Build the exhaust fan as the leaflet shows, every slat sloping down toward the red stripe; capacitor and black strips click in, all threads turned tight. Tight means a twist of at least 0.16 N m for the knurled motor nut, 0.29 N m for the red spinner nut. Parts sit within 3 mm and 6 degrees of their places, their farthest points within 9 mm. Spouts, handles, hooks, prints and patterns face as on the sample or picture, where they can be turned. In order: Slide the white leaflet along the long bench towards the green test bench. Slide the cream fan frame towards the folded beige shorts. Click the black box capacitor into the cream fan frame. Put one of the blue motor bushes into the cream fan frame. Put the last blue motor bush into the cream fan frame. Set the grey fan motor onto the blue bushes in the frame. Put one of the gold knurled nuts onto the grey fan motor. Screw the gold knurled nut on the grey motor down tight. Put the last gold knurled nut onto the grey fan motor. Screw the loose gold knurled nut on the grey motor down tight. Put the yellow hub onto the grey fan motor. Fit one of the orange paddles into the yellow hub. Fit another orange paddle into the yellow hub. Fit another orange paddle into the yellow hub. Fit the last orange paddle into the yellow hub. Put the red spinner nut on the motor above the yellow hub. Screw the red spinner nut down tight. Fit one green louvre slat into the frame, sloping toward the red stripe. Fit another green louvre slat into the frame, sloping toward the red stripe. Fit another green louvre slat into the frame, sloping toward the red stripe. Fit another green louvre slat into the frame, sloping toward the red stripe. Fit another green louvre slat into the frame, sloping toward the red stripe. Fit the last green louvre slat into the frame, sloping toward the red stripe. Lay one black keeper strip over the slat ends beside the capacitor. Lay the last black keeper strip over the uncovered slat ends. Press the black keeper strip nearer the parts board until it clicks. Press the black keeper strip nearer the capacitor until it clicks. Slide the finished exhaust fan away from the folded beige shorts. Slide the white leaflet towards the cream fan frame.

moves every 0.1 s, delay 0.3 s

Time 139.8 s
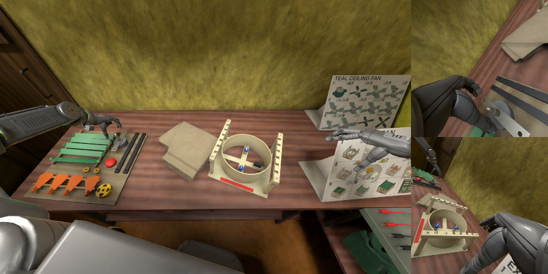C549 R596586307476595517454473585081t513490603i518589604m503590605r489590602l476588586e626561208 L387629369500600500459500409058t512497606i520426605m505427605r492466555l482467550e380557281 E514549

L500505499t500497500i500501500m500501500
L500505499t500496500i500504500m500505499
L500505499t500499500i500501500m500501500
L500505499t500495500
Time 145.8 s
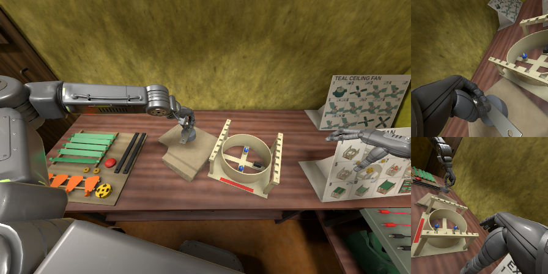C549 R596587307476596517454473585081t513490603i518589604m503590605r489590602l476588586e626561207 L484605352499600499446499416007t514470604i521452605m505450605r491464547l482465543e402545307 E514549

L574474485500504499500e565484519
L574477486500504499500e568488515
L574483486500504499500e569492511
L569501486501504499500e566502508
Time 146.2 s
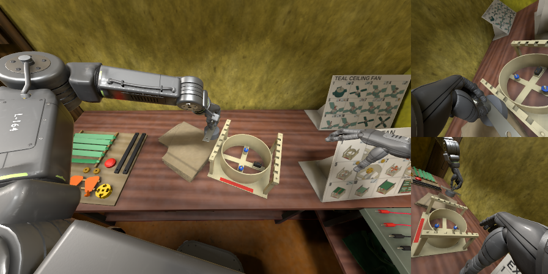C549 R595587307476596517454473585081t513490603i518589604m503590605r489590602l476588586e626561207 L508598348499600500442499418007t513470604i521452605m505450605r491464547l482465543e421539316 E514549

L561523487500505499500e561514506
L543546491500505499500e546529506
L525563495500504499500e532537505
L509571498501504499500e519544505
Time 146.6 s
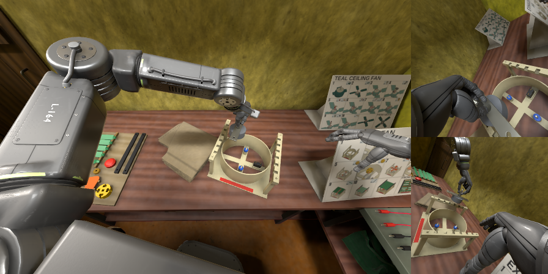C549 R595587307476595517454473585081t513490603i518589604m503590605r489590602l476588586e625561207 L532593344499600499439499421007t513470604i521452605m505450605r491464547l482465543e443535321 E514549

L501573499e513543503
L498565499501503500500
L497556499
L497542499500502500500
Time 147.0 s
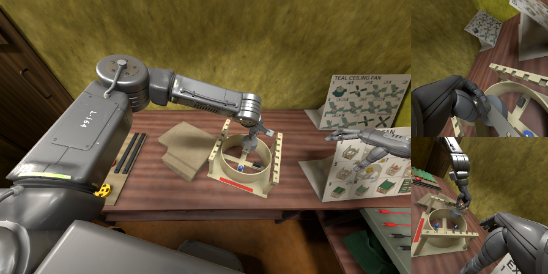C549 R595587307476595517455473585081t513490603i518589604m503590605r489590602l476588586e625561207 L544610342499600499435499424007t513470604i521452605m505450605r491464547l482465543e455545322 E514549

L497530499
L497517499
hold
hold
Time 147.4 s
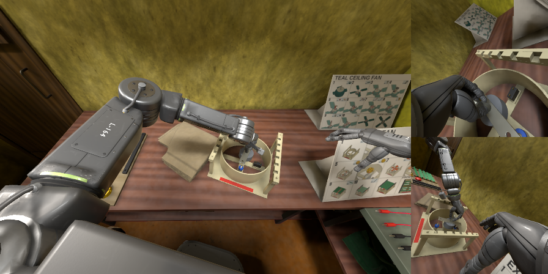C549 R595586307476595517454473585081t513490603i518589604m503590605r489590602l476588586e625561207 L544630341499600499433499426007t513470604i521452605m505450605r491464547l482465543e458557323 E514549

hold
hold
hold
hold
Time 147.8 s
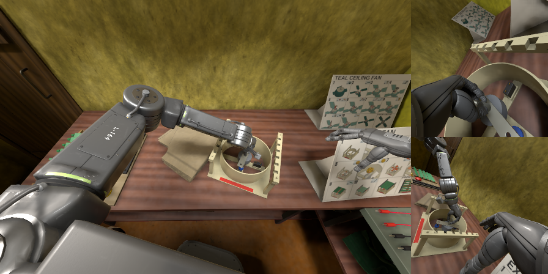C549 R595586307476595517454473585081t513490603i518589604m503590605r489590602l476588586e625561207 L544634341499600499433499426007t513471604i521452605m505450605r491464547l482465543e458560322 E514549

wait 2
L497497499
Lt502484493m500511494
hold
L498498499
hold
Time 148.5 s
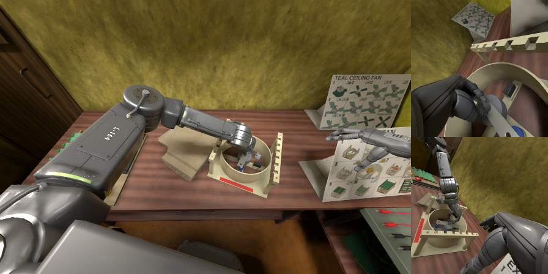C549 R595586307476595517454473585081t513490603i518589604m503590605r489590602l476588586e625561207 L544634341499600499433499426007t513471604i521452605m505450605r491464547l482465543e458560322 E514549

hold
L499498499500499500500
L499498499501497500500
L499497498501494500500
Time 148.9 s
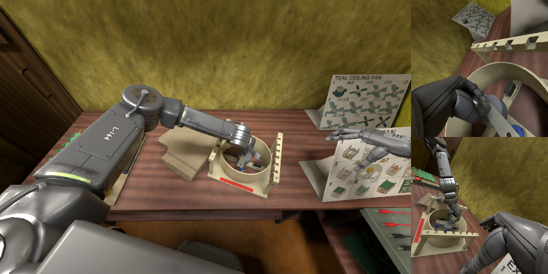C549 R595586307476595517454473585081t513490603i518589604m503590605r489590602l476588586e625561207 L543634342499600499433499426007t513471604i521453605m505450605r491464547l482465543e458560322 E514549

L499497498501493500500
L499497498501492500500
L499497498501492501500
L499498498501493501500
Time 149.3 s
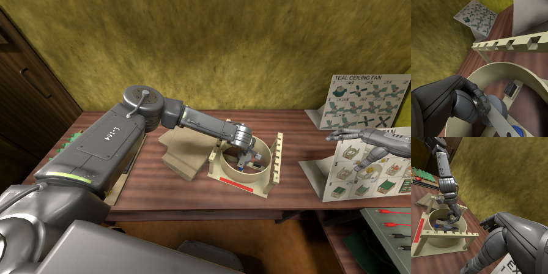C549 R595586307476595517454473585081t513490603i518589604m503590605r489590602l476588586e625561207 L543634341499600500436499423007t513471604i521453605m505450605r491464547l482465543e458560322 E514549

L499500499
L499503499e505501499
L499505499e504502499
L498506499e502504499
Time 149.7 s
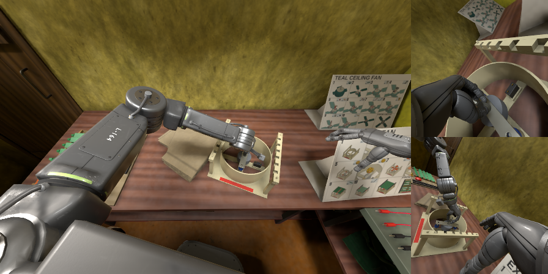C549 R595586307476595517454473585081t513490603i518589604m503590605r489590602l476588586e625561207 L543634341498600501442500418007t513471604i521453605m505450605r491464547l482465543e459561322 E514549

L498506499e503505499
L498505499e502505499
L499505499e503504499
Le502503499
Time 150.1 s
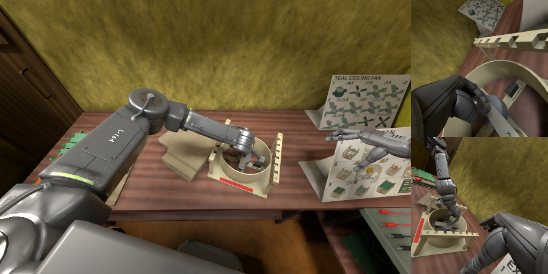C549 R595587307476595517454473585081t513490603i518589604m503590605r489590602l476588586e625561207 L543636341498600501443500418007t513471604i521453605m505450605r491464547l482465543e460562322 E514549

hold
hold
hold
Lt501484495i498507498m500510495
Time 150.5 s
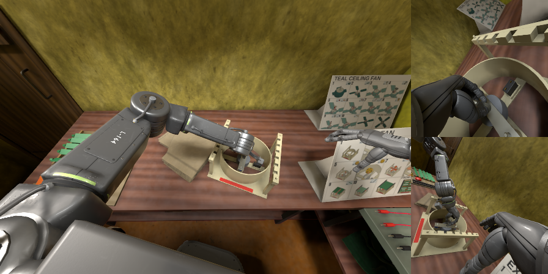C549 R595587307476595517454473585081t513490603i518589604m503590605r489590602l476588586e625562207 L543639341498600501443500418007t513471604i521453605m505450605r491464547l482465543e461564322 E514549

L499499499t500492498i499503499m500505498
Lt500500499i500500499m499500500
Lt500501500i500499500m500499500
Lt500501500i500498500m500498500
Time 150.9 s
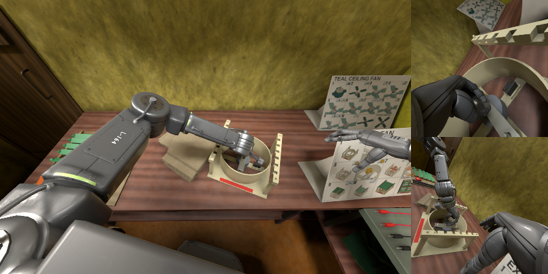C549 R595587307476595517454473585081t513490603i518589604m503590605r489590602l476588586e625562207 L543640341498600501443500418007t513471604i521453605m505450605r491464547l482465543e461565322 E514549

Lt500502500i500498500m500498500
Lt500503500i500497500m500497500
Lt500508500i500490500m501491500r500500501l500501501
Lm501493500r500502505l500502504
Li499493500r500501504l500501503
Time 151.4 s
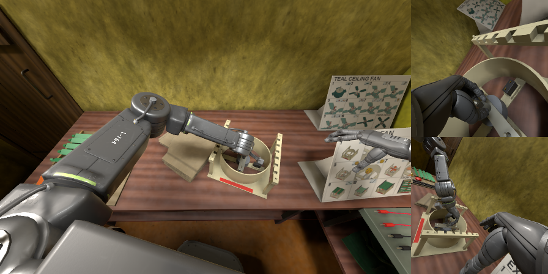C549 R595587307476595517454473585081t513490603i518589604m503590605r489590602l476588586e625562207 L544640341498600501443500418013t513474604i521450605m504447605r491464547l482465543e461565322 E514549

Lr501502504l501501505
R499495498 L498495499r501502503
R499489498 L498489499r500501503l501500503
R498479498 L498481499
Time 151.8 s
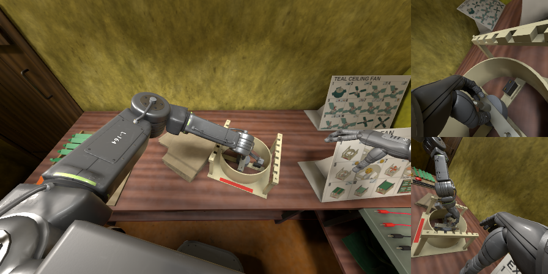C549 R595587307476595517454473585081t513490603i518589604m503590605r489590602l476588586e625561207 L544640341498600501443500418028t513481604i521441605m505440605r491466551l481467546e461565322 E514549

R498470499 L499475499l500500501e498483502
R498468499 L496467499r500499501e493478503
R498473498 L492459499e488473503
R498481498e500489501 L483458498e479473503
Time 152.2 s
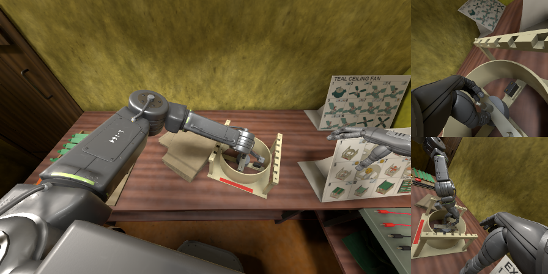C549 R595584307476595517455473585081t513490603i518589604m503590605r489590602l476588586e625561207 L543636341498600501443500418029t513482604i520440605m505440605r492467554l482467549e460563322 E514549

R498488498 L472466497e471475502
L467479496
L469488497
R499499499 L478493498
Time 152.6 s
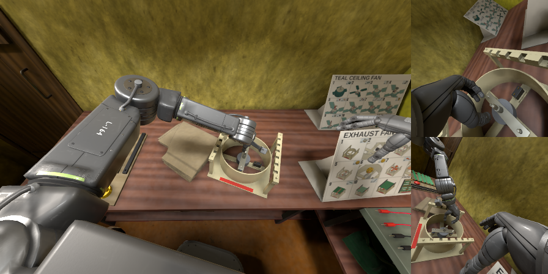C549 R595575307476595517455473585081t513490603i518589604m503590605r489590602l476588586e626555208 L540623341498600501443500418029t513482604i520440605m505440605r492466555l482467550e457554323 E514549

hold
hold
L498499499
hold
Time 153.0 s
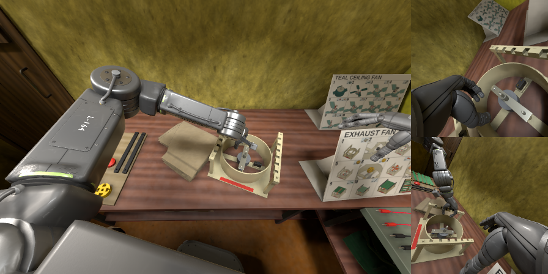C549 R595573307476595517455473585081t513490603i518589604m503590605r489590602l476588586e626554208 L532618340499600501443500418029t513482604i520440605m505440605r492466555l482467550e447549323 E514549

hold
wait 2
R498499499
R497499499
hold
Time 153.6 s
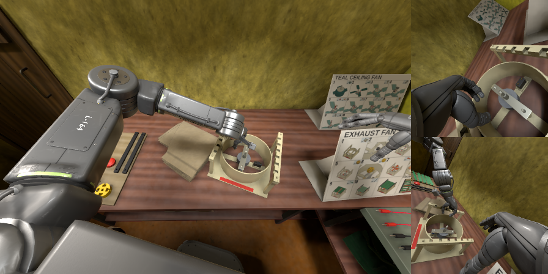C549 R595573307476595517455473585081t513490603i518589604m503590605r489590602l476588586e626554208 L531618340498600501443500418029t513482604i520440605m505440605r492466555l482467550e446549323 E514549

hold
hold
hold
B501497502
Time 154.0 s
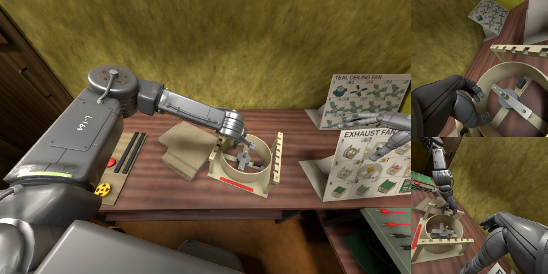C549 R595573307476595517455473585081t513490603i518589604m503590605r489590602l476588586e626553208 L531618340498600501443500418029t513482604i520440605m505440605r492466555l482467550e446549323 E514549

B502487506
B505474512
L502500499 B507461518
B509452523
B510447525
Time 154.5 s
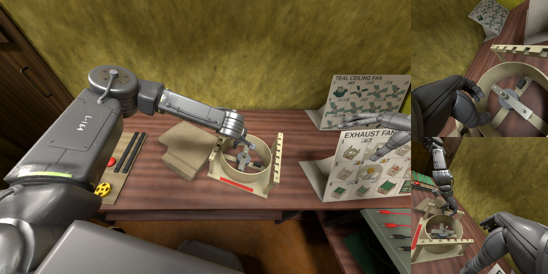C549 R595573307476596517454473585081t513490603i518589604m503590605r489590602l476588586e627553208 L532618340499600501443500418029t513482604i520440605m505440605r492466555l482467550e448549323 E514549

B511447526
B510450524
B508458520
B506469515
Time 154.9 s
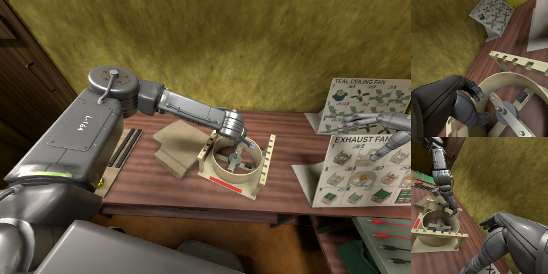C549 R595573307476595517455473585081t513490603i518589604m503590605r489590602l476588586e629553210 L531618340498600501443500418029t513482604i520440605m505440605r492466555l482467550e449549323 E514549

B504482509
hold
hold
hold
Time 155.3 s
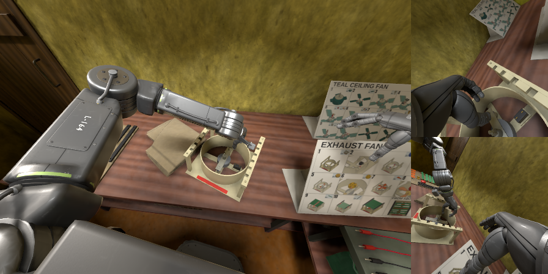C549 R594573307476595517455473585081t513490603i518589604m503590605r489590602l476588586e626553209 L530618340498600501443500418029t513482604i520440605m505440605r492466555l482467550e445549323 E514549

hold
hold
hold
hold
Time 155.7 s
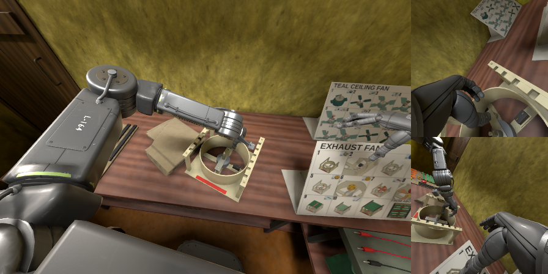C549 R594573307476596517454473585081t513490603i518589604m503590605r489590602l476588586e626553208 L531618340498600501443500418029t513482604i520440605m505440605r492466555l482467550e446549323 E514549

hold
hold
hold
hold
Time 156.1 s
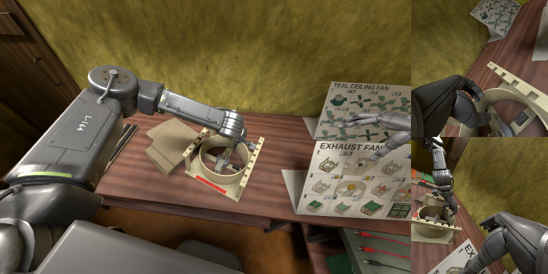C549 R595573307476595517455473585081t513490603i518589604m503590605r489590602l476588586e626553208 L531618340498600501443500418029t513482604i520440605m505440605r492466555l482467550e446549323 E514549

L499491499500498500500
L497482499500495500500
L489469500500490500500
L478462500500486500500t500503500i500497500m500497500
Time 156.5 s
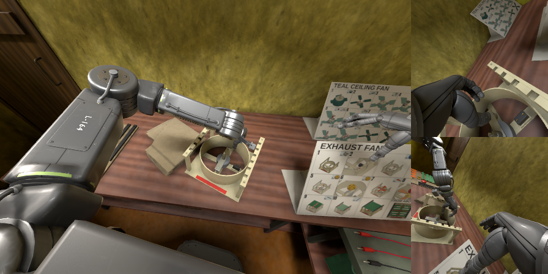C549 R595573307476595517455473585081t513490603i518589604m503590605r489590602l476588586e626553208 L531618340498600501443500418029t513482604i520440605m505440605r492466555l482467550e446549323 E514549

L458469501500482500500t500509500i500491500m500491500e470481495
L440481502500480500500t500514500i500486500m500486500e458478491
L428495503500480500500t500517500i500484500m500484500e450481488
L422504503500480500500m500488500e445489485
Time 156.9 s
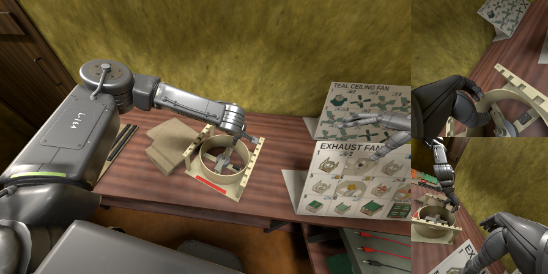C549 R595573307476595517455473585081t513490603i518589604m503590605r489590602l476588586e626553208 L528610341498600501451500413030t513482604i520439605m505439605r492466555l482467550e444545323 E514549

L421509502499481500500i500494500e442499482
L421511502499481500500e442507479
L421512502499481500500e442510475
L421511503500481500500e442511470
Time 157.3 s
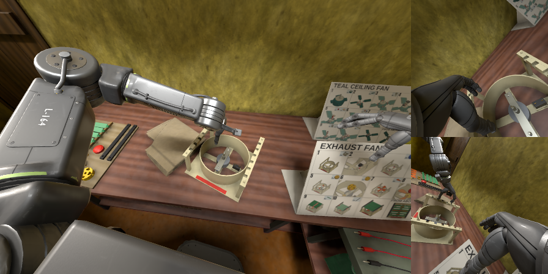C549 R595573307476595517455473585081t513490603i518589604m503590605r489590602l476588586e626553208 L511606342499600501468501405062t513498605i520423605m505423606r492466555l482467550e429539319 E514549

L420512503500481501500e444513466
L420512502500481501500e444515461
L421512502500481501500e448518458
L421512502500481500500e452521454
